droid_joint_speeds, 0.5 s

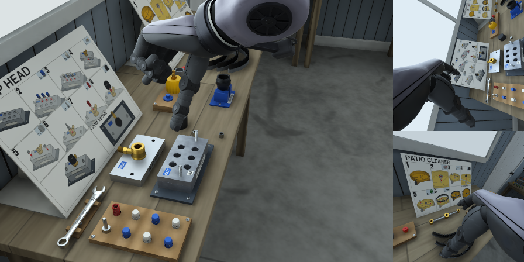R joints 7 -5 102 156 71 -124, 554 -176 1077, 28 18 -94, 62 -78 3, 96, tips 15 -12 123, 26 105 124, 5 106 125, -16 106 122, -40 102 103. L joints 0 71 84 99 -42 -72, 512 626 1203, 42 24 -88, -69 71 -14, 72, tips 15 12 123, 26 -105 125, 5 -44 74, -11 -40 66, -27 -38 60. Torso joints 789. Base. Camera 339 1052 1474, 21 -78 -59, -97 -26 0

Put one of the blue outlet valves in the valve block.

[0.05, -0.01, 0.17, 0.01, 0.20, -0.09, 0.00, 0.000, 0.000, 0.000, 0.000, 0.000, 0.000, 0.000, 0.000, 0.000, 0.000, 0.000, 0.000, 0.000, 0.000, 0.000, 0.00, 0.01, 0.01, 0.01, 0.00, 0.01, 0.26, 0.000, 0.000, 0.000, 0.000, 0.000, 0.000, 0.000, 0.000, 0.000, 0.000, 0.000, 0.000, 0.000, 0.000, 0.000, -0.072, 0.000, 0.000, 0.000]
